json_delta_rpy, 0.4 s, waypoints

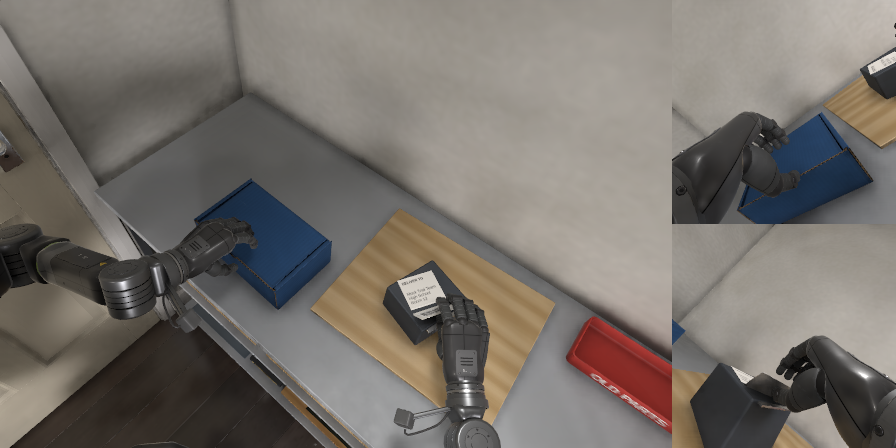R 715 -267 117, 67 55 -50, 39 31 87, 17, tips 15 31 125, 21 63 125, 4 63 125, -12 64 122, -27 65 109. L 549 82 133, 51 -1 -86, -86 2 -51, 42, tips 15 -19 124, 21 -75 125, 4 -75 125, -12 -76 121, -28 -77 110. Base. Camera 311 -314 856, 46 35 -81, 65 -76 4

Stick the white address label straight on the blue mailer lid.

{"right": {"position": {"x": -2.2, "y": -0.8, "z": -8.4}, "grip": 0.03, "thumb": {"thumb_x": 0.1, "thumb_y": 8.9, "thumb_z": 0.0}, "index": {"index_x": 0.0, "index_y": -7.4, "index_z": 0.0}, "middle": {"middle_x": 0.0, "middle_y": -7.4, "middle_z": 0.0}, "ring": {"ring_x": 0.0, "ring_y": -7.4, "ring_z": 0.0}, "little": {"little_x": 0.0, "little_y": -7.4, "little_z": 0.0}}, "left": {"position": {"x": -0.1, "y": -0.6, "z": -0.2}, "rotation": {"roll": 0.0, "pitch": 0.4, "yaw": 0.0}, "grip": 0.42, "thumb": {"thumb_x": -0.1, "thumb_y": 0.4, "thumb_z": 0.5}, "index": {"index_x": 0.0, "index_y": 0.1, "index_z": 0.0}, "middle": {"middle_x": 0.0, "middle_y": 0.7, "middle_z": -0.1}, "ring": {"ring_x": 0.0, "ring_y": 0.1, "ring_z": 0.0}, "little": {"little_x": 0.1, "little_y": -0.2, "little_z": 0.0}}, "base": {"forward": -0.2, "left": 0.2, "turn_left": 0.0}}
